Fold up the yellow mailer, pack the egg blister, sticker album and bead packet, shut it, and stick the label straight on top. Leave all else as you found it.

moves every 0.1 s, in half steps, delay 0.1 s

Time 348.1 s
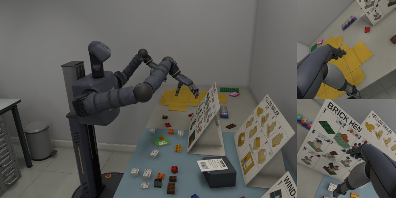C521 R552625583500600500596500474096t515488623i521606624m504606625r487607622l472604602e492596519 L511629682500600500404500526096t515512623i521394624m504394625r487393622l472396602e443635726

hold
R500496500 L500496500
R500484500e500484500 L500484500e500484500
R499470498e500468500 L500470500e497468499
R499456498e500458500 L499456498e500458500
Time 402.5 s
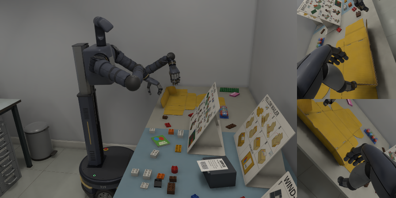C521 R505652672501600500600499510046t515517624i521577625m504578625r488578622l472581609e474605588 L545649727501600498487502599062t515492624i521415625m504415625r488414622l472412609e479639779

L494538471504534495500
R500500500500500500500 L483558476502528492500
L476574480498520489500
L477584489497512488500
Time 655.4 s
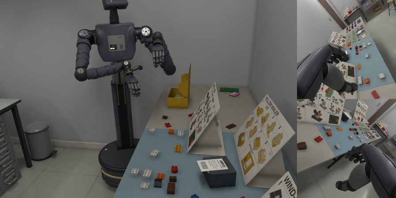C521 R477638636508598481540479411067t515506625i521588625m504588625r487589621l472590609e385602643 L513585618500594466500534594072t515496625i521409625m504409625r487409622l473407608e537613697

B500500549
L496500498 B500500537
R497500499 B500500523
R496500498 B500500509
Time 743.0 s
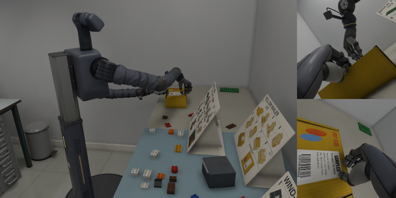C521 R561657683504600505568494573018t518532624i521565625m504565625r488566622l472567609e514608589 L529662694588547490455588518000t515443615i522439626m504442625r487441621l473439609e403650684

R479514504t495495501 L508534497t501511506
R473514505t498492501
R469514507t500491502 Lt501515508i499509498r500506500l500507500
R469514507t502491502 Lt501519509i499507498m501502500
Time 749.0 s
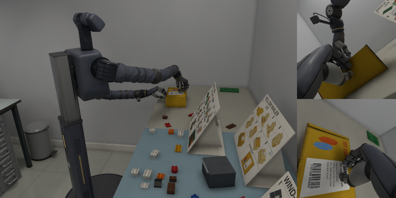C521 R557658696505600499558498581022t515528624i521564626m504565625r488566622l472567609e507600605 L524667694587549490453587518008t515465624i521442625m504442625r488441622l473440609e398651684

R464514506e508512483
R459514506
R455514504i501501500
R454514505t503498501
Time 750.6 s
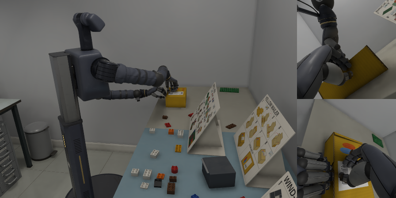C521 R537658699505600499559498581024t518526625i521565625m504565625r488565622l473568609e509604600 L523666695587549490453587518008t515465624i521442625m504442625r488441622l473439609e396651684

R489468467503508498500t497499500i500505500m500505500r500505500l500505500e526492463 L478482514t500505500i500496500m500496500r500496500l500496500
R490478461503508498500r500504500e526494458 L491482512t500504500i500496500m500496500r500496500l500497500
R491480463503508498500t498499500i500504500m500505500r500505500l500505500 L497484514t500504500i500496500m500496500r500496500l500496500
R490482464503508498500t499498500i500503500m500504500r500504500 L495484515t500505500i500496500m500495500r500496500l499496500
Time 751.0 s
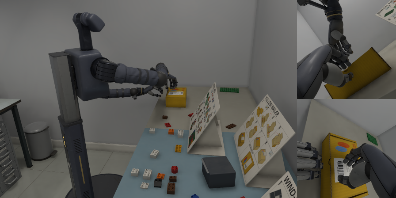C521 R535650693507600501563494578033t516522625i521570625m504570625r488570622l473573609e515602592 L517663698587549490453587518017t515469624i521437625m504437625r488436622l473434610e390650687

R487482463503508498500i500503500l500503500 L493484516i500496500r500496500l499496500
R488480462503508498500t500496500i500504500m500504500r500504500l500504500 L494484513t500505500i500495500m500495500r500495500l500495500
R488480462502510499500r500503500l500503500 L496484512
R490482461502510499500t500495500i500505500m500505500r500505500l500505500 L496484512t500505500i500495500m500495500r500495500l500495500
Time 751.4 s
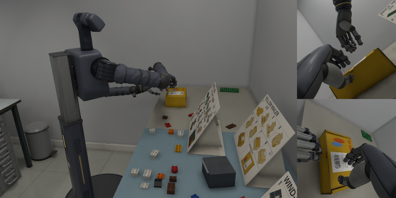C521 R533646685509599504567491573040t515520625i521574625m504574625r488575622l473577609e518603584 L516659701587549490453587518028t515474624i521432625m504432625r488431622l472429610e389649691

R490482464503508498500t500497500i500502500m500502500r500502500l500502500 L495484515t500504500
R487482463503508498500t500494500i500505500m500505500r500505500l500505500 L493484516t500506500i500495500m500495500r500495500l500495500
R488482462503508498500t500497500i500503500m500503500r500503500l500502500 L493484516
R488482462503508498500t500494500i500506500m500506500r500506500l500504500e510494470 L494484513t500506500i500495500m500495500r500495500l500495500
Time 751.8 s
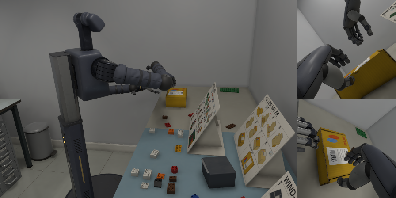C521 R531642677511599506572488568049t515515625i521578625m504579626r488579622l473581609e520603577 L515656704587549490453587518038t515479624i521426625m504426625r488426622l472424610e388647694

R490482464503508498500t500497500i500503500m500503500r500503500l500503500 L496484512t500504500
R490482464503508498500t500494500i500506500m500506500r500506500l500504500 L495484515t500506500i500494500m500494500r500494500l500494500
R488482462502508499500t500497500i500503500m500503500r500503500l500504500 L495484515t500503500i500497500m500497500r500497500l500497500
R487482463502508499500t500494500i500506500m500506500r500506500l500506499 L494484513t500506500i500494500m500494500r500494500l500495500
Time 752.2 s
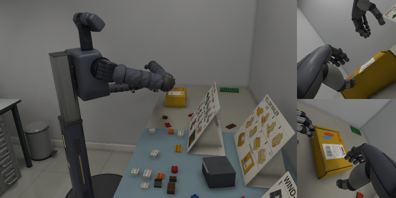C521 R528638669513599509576484563060t515510625i521584625m504584625r488585622l473587609e522602571 L514652707587549490453587518049t515485624i521421625m504421625r488420622l473418610e387645696

R490482464503508498500l500504499 L494484513t500503500i500497500m500497500r500497500
R490482464503508498500t500493500i500506500m500506500r500506500l500505498 L495484515t500506500i500494500m500494500r500494500l500497500
R488480462503510498500i500505500m500505500r500505500 L495484515t500503500i500497500m500497500r500497500l500498500
R488480462503510498500t500494500i500506500m500506500r500506500l500505498 L494482513t500506500i500494500m500494500r500494500l500494498
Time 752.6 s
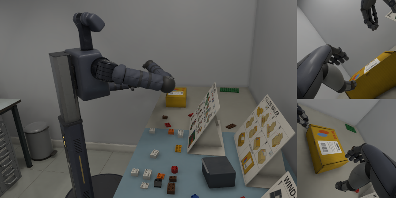C521 R526634662515598510579482558072t515503625i521590625m504590626r488591622l473592608e523602565 L513649710587549490453587518060t515490624i521416625m504416625r488415622l472413610e385643699

R491482466503508498500 L494482513t500503500i500497500m500497500r500497500l500497499
R492490479i500502500 L494484513t500507500i500494500m500494500r500494500l500495498
L494486513
R500500500 L496492509
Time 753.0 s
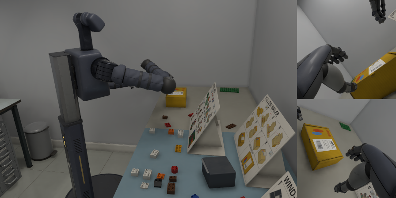C521 R524631655518598512582479553084t515497625i521596625m504596626r487597622l473596606e524602561 L512645713587549490453587518071t515496624i521410625m504410625r487409622l473410609e384641702

L500498504
hold
hold
hold
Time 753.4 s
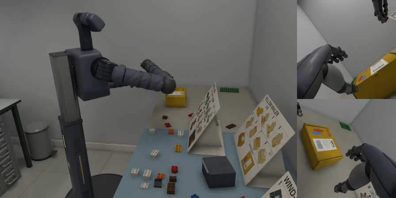C521 R524631655517598512582479553084t515497625i521596625m504596626r487597622l473597606e524602561 L511644714587549490453587518078t515500624i521407625m504407625r487406622l473407608e384640703

hold
hold
R500498500
hold
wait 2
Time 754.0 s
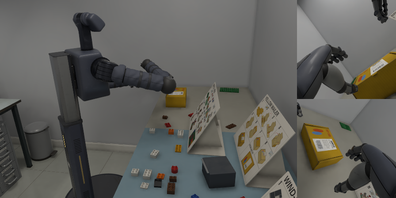C521 R524630655517598512582479553084t515497625i521596625m504596626r487597622l473597606e524602561 L511644714587549490453587518078t515500624i521407625m504407625r487406622l473407608e384641703

hold
hold
hold
hold
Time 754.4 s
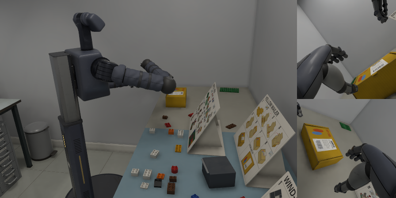C521 R524630655517598512582479553084t515497625i521596625m504596626r487597622l473597606e524602561 L511644714587549490453587518078t515500624i521407625m504407625r487406622l473407608e384641703

hold
hold
hold
hold
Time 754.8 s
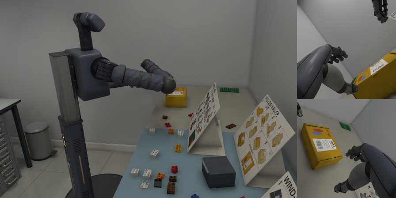C521 R524630655517598512582479553084t515497625i521596625m504596626r487597622l473597606e524602561 L511644714587549490453587518078t515500624i521407625m504407625r487406622l473407608e384641703

done
